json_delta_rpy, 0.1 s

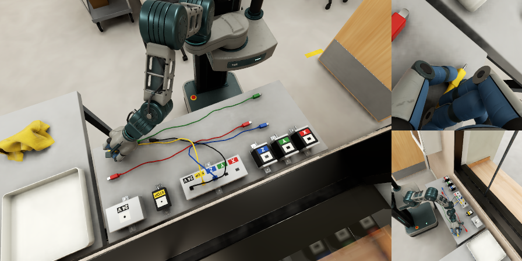R 396 -610 17, -2 -71 -71, -100 3 0, 9, tips 0 -12 157, -17 0 122, 0 16 156, 23 0 94. Base. Camera 692 -316 717, -38 7 -92, 27 96 -4

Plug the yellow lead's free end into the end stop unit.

{"arm": {"grip": 0.00, "thumb": {"thumb_x": 0.0, "thumb_y": 5.9, "thumb_z": -3.2}, "middle": {"middle_x": 0.0, "middle_y": -2.7, "middle_z": -1.1}}}
